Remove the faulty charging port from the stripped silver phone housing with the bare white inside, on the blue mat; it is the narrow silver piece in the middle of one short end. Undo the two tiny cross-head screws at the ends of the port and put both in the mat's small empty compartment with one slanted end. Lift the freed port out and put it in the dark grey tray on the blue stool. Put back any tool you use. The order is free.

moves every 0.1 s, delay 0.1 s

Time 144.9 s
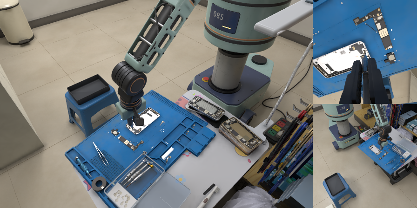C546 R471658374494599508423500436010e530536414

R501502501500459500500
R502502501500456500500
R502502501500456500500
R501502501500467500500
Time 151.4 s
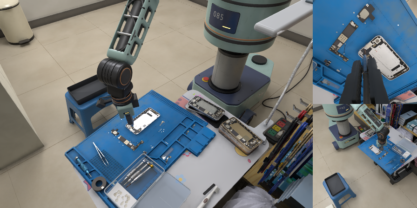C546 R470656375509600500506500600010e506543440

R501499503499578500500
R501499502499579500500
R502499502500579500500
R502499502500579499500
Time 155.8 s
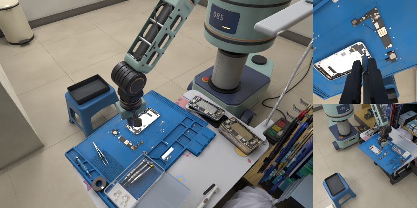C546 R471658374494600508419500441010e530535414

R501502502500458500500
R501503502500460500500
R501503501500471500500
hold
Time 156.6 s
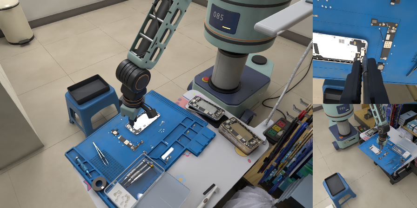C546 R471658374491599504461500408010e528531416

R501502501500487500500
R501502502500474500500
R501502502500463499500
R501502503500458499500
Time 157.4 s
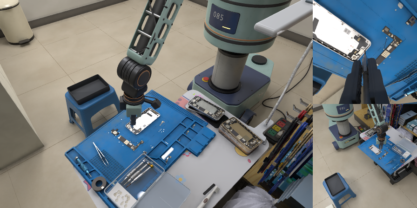C546 R471658375490599498520500402010e522527420

R500502502500455499500
R500502502500455500500
R500502502500455500500
R500502502500455500500
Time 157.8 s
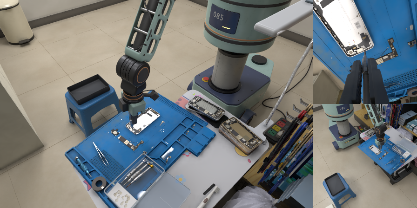C546 R471658375492599493567500425010e516526426

R499502502501454500500
R499502501501454500500
R499502501501454500500
R499502501500455499500
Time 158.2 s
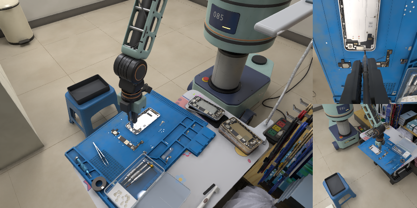C546 R471658375496600491593501464010e511527431

R499502501500455499500
R499502501500457499500
R500502501500468500500
R500502501
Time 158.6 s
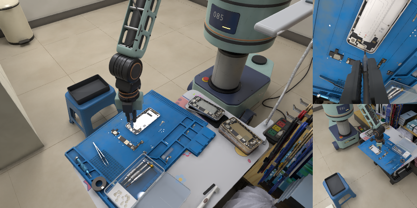C546 R470658375501600490600500508010e507531437

hold
hold
hold
hold
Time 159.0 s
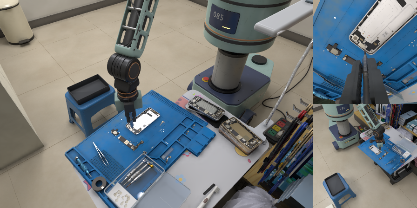C546 R470658375501599490599500515010e507531437

R500502501501487500500
R500502501501474500500
R500502501500462500500
R500502501500457500500
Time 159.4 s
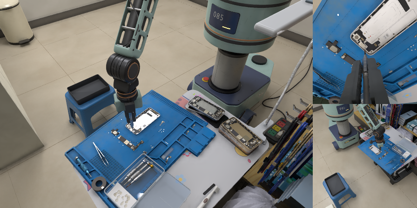C546 R470658375503600491592500539010e506533439

R500502501500455500500
R500502500501455500500
R500502500501455500500
R500502500500455500500
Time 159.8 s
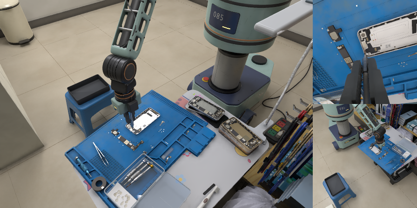C546 R470658375506600493569500573010e505537440

R500502500500455499500
R500503500500455499500
R500503499500455500500
R500504500500454500500
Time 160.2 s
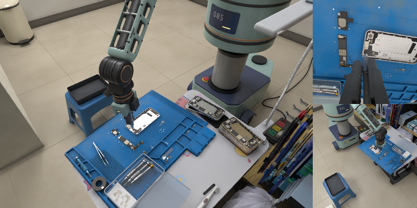C546 R470658375509600497528500596010e506542441

R501504500500454500500
R501504500501454500500
R501504500501455500500
R501504500501455500500
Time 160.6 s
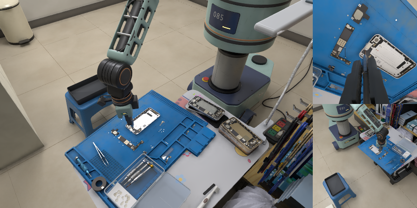C546 R470658374509600502481500598010e507545439

R501504500500455500500
R501504500500457500500
R501504500500468500500
hold
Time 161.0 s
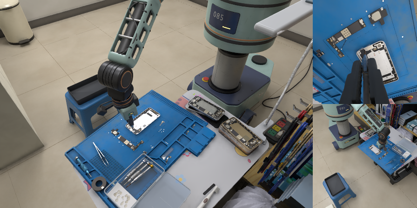C546 R470658374508600505441500580010e509547437

hold
hold
hold
hold
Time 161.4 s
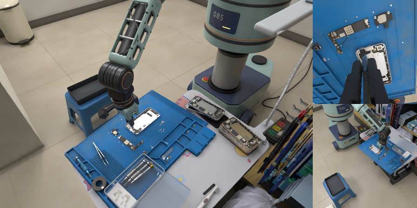C546 R470658374508600506435500576010e509548437

R501499501
R500495501
hold
R500495501500503500500
R500497501500522500500
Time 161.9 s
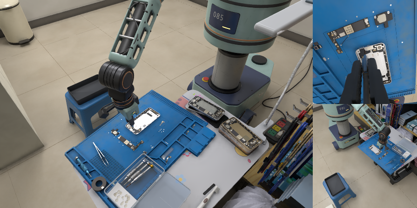C546 R470657374507600506435500576010e509546437

R499498501500544500500e495496507
R499498502500562500500
R499499502500571500500
R500499502500575500500
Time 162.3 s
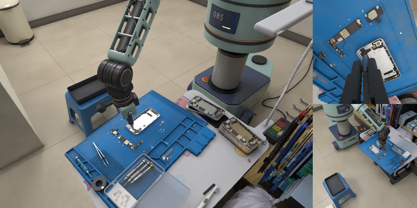C546 R470656375509600503472500596010e507544439

R501499502500576500500
R501499502500577500500
R501499502500577500500
R502500502500577500500
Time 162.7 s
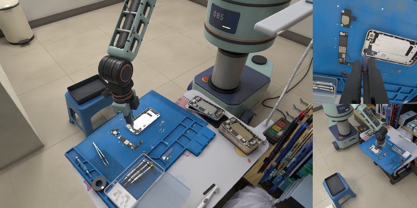C546 R470656375508600495549500587010e505538441

R502499502500577500500
R502499502500577500500
R502499501499577500500
R502499501500577500500
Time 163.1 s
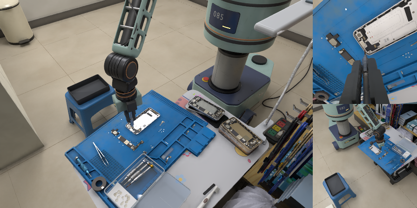C546 R471656375502600491597500525010e507530437

R502499500500577500500
R502499500500577500500
R501499499500577501500
R501499498500577501500
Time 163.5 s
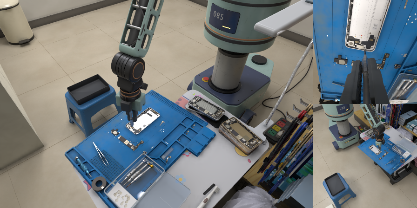C546 R471656375495600492585500448010e514525428

R501499498500577501500
R500498497500577501500
R501499497500577500500
R500499497500577501500
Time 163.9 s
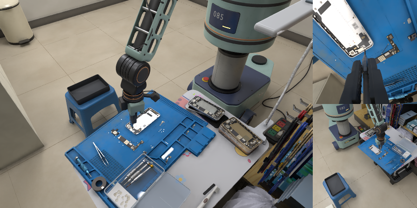C546 R471656375491600498522501402010e523526419

R500499497499577501500e519518483
R499499497500577501500
R499499498499577500500
R499500499500577500500
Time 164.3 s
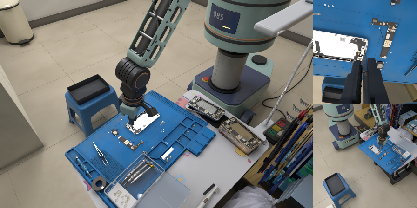C546 R471656374493600507436500423010e529532415

R499499499500577500500
R499500499500577500500
R498499499500577500500
R498499500500577500500
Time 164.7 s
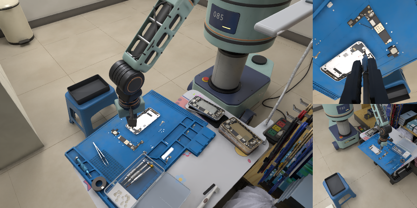C546 R471656374499600510400500493010e530539414

R498500501500573500500
R498499501500555500500
hold
hold
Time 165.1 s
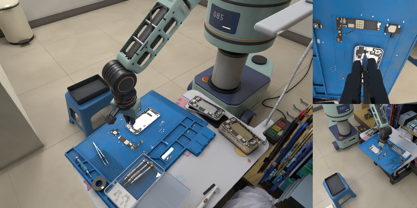C546 R470656374506599508416500554010e529543416

hold
hold
hold
R500501499500494501500
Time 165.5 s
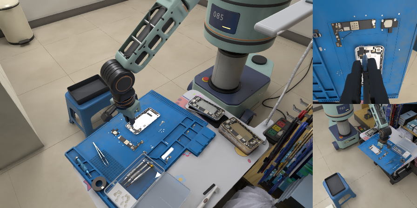C546 R470656374506599508418500557010e529543416

R500502499500487501500
R501503498500482500500
R501503499500480500500
R501503500500480500500
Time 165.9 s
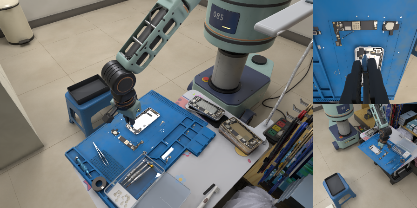C546 R470657373504600509410500544010e529544416

R501503500500480500500
R501502500500479500500
R501502500500477500500
R501502500500471500500
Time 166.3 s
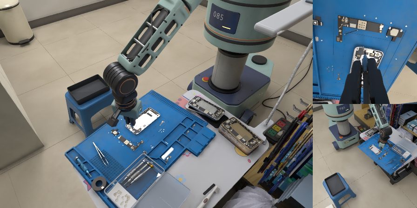C546 R470658374503600510404500527010e530543416

R501502500500464500500
R502502500500458500500
R502502501500457500500
R501502501500467500500
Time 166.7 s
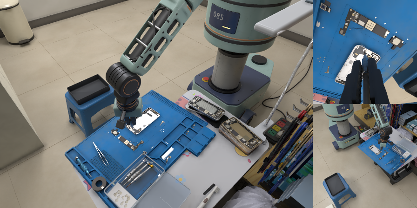C546 R471658373499599510400500490010e530541414

hold
hold
hold
hold
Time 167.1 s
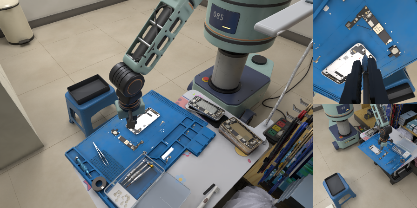C546 R471658373497599510405500468010e530539414

hold
R501501501500488500500
R501501501500477500500
R502501502500467500500
